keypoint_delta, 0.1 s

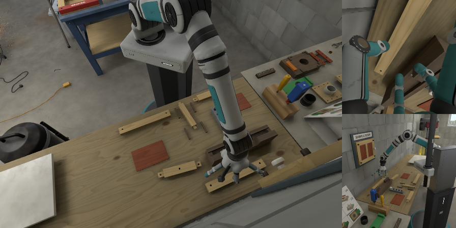R 212 790 186, 16 98 -9, 6 8 99, 63, tips 0 -39 146, 113 -36 129, 23 32 146, -23 32 146, -113 -36 129. Base. Camera 906, -6 86 50, 100 7 0

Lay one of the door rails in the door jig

R536530495509497492451508493i500500500m500501500r500500500l500500500 B500500500
